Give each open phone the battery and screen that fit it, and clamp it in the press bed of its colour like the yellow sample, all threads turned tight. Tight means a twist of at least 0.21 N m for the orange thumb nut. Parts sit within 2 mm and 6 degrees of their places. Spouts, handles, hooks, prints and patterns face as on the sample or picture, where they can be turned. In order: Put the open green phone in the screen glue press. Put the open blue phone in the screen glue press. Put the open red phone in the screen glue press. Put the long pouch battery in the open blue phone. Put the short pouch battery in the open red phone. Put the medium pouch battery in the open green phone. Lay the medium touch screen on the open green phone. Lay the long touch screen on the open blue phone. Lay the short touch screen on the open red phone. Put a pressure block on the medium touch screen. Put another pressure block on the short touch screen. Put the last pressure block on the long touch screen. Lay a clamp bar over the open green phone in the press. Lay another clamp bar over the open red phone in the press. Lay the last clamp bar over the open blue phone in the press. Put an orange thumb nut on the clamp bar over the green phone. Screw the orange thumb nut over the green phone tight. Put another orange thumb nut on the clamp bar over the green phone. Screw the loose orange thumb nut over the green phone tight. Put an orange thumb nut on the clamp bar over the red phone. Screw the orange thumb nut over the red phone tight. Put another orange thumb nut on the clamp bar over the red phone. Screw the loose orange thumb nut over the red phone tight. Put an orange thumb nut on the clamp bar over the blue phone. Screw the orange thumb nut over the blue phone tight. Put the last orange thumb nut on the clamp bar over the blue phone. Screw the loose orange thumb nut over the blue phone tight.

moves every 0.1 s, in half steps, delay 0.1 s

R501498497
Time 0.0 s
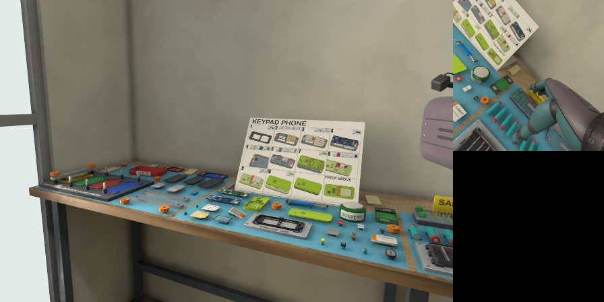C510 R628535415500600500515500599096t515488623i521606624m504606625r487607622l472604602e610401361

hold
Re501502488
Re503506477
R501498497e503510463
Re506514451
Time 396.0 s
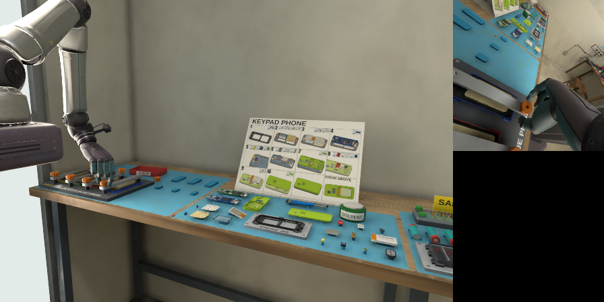C510 R393572484500600500588500452023t515520624i516573625m506544574r490540566l479539560e384440465

R501498497500416500500
R501498497500416500500
R500498496500414500500
R498498496500414500500
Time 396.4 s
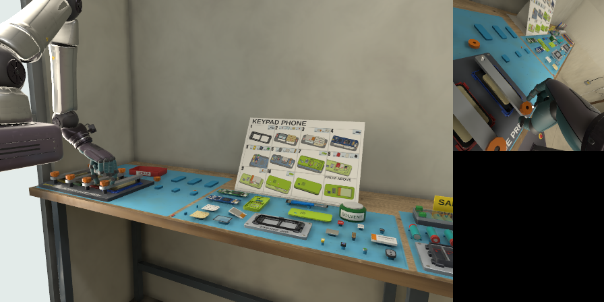C510 R393572484500600500600500494023t515520624i516573625m506544574r490540566l479539560e379437463

R498498496500414500500
R499498498500414500500
R499500498500414500500
R500500496500414500500
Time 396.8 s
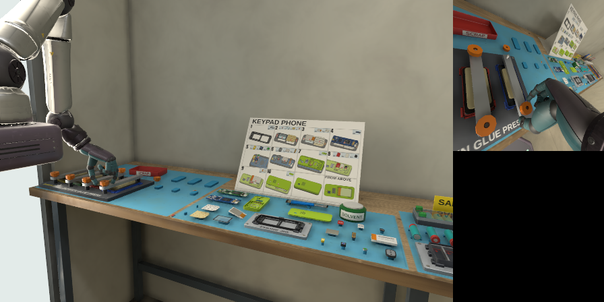C510 R393572484501600500592499539023t515520624i516573625m506544574r490540566l479539560e376434461

R498500496501414502500
R498498496501414502500
R498498496501414502500
R499498498500414500500
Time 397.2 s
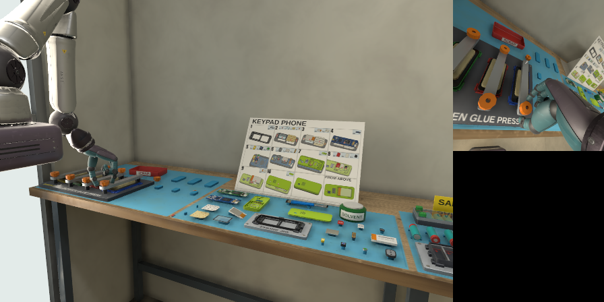C510 R393572484500600500566500575023t515520624i516573625m506544574r490540566l479539560e380433460

R498498496500412500500
R499498498501412502500
R498498496501414502500
R499498498501422502500
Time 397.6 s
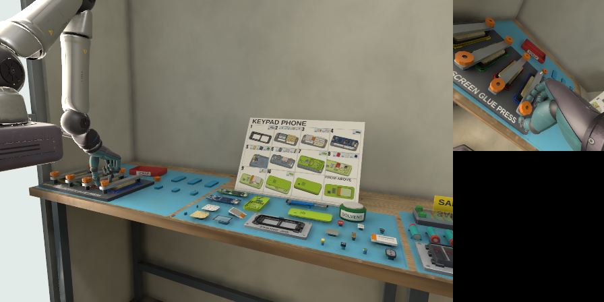C510 R393572484501600499526500596023t515520624i516573625m506544574r490540566l479539560e392433458

R499498498501436502500
R501500497500454500500
hold
hold
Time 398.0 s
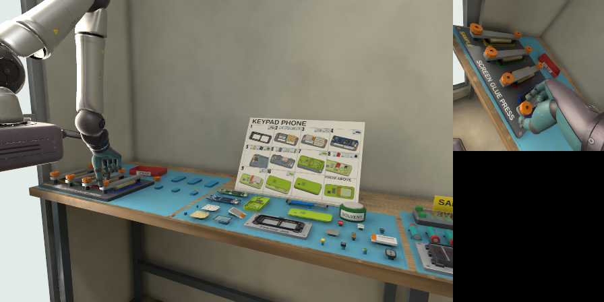C510 R393572484500600500494500600023t515520624i516573625m506544574r490540566l479539560e404433455

hold
hold
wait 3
Rt500504500i500496500
R500498500503502501500
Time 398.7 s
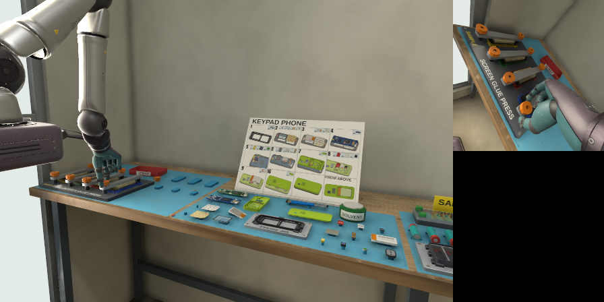C510 R393572484500600499490501600023t515520624i516573625m506544574r490540566l479539560e406433454

Rt500504500i500496500
R500498500500504500500t500504500i500496500
R499498498500504500500i500496500
R501498497500506500500t500503500i500496500
